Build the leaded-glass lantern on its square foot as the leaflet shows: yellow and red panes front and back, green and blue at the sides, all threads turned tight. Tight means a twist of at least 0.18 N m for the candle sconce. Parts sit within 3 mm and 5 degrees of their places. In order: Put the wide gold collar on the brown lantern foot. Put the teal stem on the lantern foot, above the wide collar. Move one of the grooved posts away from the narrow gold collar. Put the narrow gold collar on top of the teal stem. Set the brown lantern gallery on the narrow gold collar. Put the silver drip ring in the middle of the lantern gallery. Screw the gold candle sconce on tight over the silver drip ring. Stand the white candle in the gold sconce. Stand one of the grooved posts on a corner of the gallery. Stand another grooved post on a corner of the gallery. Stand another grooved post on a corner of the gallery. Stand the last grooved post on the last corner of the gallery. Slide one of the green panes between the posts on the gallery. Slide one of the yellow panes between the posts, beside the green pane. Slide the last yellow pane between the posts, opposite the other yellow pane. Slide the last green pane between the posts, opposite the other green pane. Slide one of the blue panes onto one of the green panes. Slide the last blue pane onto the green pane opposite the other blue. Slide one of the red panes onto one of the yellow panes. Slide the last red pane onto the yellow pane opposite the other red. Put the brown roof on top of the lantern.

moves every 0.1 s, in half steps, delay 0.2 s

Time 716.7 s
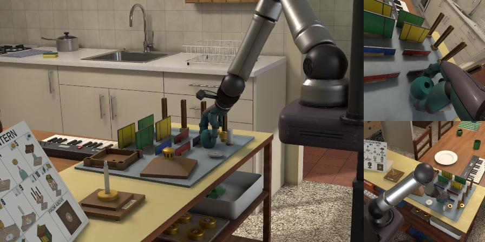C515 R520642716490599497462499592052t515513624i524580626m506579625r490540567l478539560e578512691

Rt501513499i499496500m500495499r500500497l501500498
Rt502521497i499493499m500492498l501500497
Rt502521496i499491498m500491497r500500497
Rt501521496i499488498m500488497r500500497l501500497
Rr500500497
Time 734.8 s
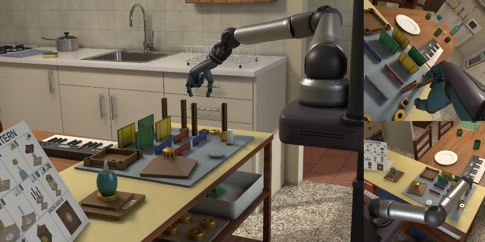C515 R514610754497600500401497517031t515515624i515578625m507544573r490541563l478540557e618545707

R522504501501452498500
R521506503499454497500
R522510501499454497500
R522514501501454498500
R522518501500454500500
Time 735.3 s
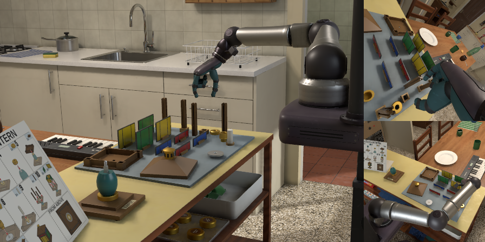C515 R519611755498600500402498481031t515516624i515578625m506544575r490541566l479539559e616555710

R524526502500454500500e463536509
R526540503501454498500
R526558503501456498500
R523586504501464498500
R520608502501474498500
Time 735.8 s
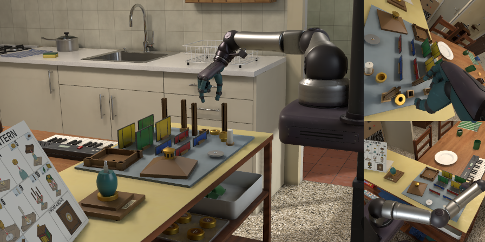C515 R524617756499600500415499447031t515516624i515578625m506544575r490541566l479539559e609562712

R513610498
R505590498e486552497
R502554497
R501524498500500500500
R501504498
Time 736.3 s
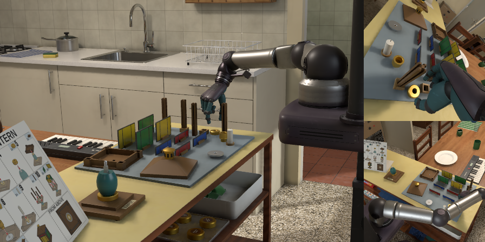C515 R528638757500600500426500433031t515516624i515578625m506544575r490541566l479539559e602573712

hold
hold
R500510496
R500522496
R500530496
